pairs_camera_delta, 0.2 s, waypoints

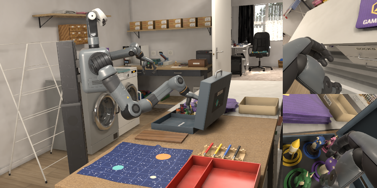R 328 102 1941, 11 97 21, 98 -13 11, 40, tips 17 18 123, 26 75 124, 6 76 124, -13 41 62. L 59 -163 2418, 6 97 22, -95 12 -29, 50, tips 17 -14 123, 27 -80 124, 6 -80 124, -13 -41 66. Base. Camera 546, -5 -98 -19

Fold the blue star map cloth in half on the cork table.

R: position x=-1 y=-31 z=-7 rotation rx=-0.2 ry=-0.1 rz=+0.4 grip=+1 thumb thumb_x=+0 thumb_y=-1 thumb_z=+0 index index_x=+0 index_y=+0 index_z=+0 middle middle_x=+0 middle_y=+0 middle_z=+0 ring ring_x=+0 ring_y=-1 ring_z=+3 | L: position x=+37 y=+7 z=+5 rotation rx=-0.2 ry=+4.2 rz=+1.1 grip=+2 thumb thumb_x=+0 thumb_y=+1 thumb_z=+0 index index_x=+0 index_y=-1 index_z=+0 middle middle_x=+0 middle_y=-1 middle_z=+0 ring ring_x=+0 ring_y=+0 ring_z=+0 | base forward=+0 left=+0 turn_left=+0.0
